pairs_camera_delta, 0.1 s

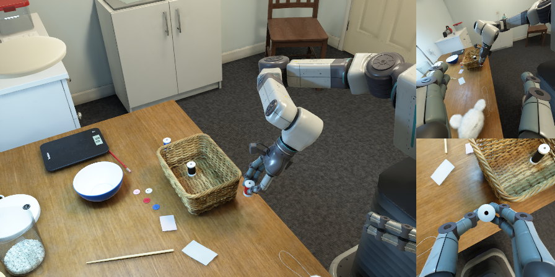R 120 136 1047, -50 70 51, -5 -61 79, 8, tips 0 -13 145, 12 13 147, -12 12 146. L 347 144 667, -44 -30 85, 89 -3 45, 126, tips 0 75 145, 12 -74 147, -12 -74 147. Camera 847, -4 -79 -61

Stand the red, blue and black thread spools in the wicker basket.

R: position x=-1 y=-6 z=-3 rotation rx=+0.0 ry=-0.8 rz=-0.6 grip=-8 thumb thumb_x=+0 thumb_y=+9 thumb_z=-4 index index_x=+0 index_y=-7 index_z=-2 middle middle_x=+0 middle_y=-6 middle_z=-2 | L: position x=+0 y=+0 z=+0 rotation rx=+0.0 ry=+0.0 rz=+0.1
